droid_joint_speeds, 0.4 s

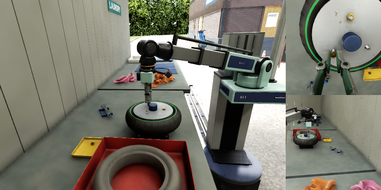R joints 58 102 142 142 0 -102 -143, 438 -616 140, 0 0 -100, 100 -8 0, 12. Torso joints 528. Base. Camera 1134 -547 429, -93 -13 -36, -12 99 -3

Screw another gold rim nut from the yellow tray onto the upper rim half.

[0.00, -0.01, -0.001, -0.001, 0.00, 0.01, 0.64, 1.00, 0.000, 0.000, 0.000, 0.000]
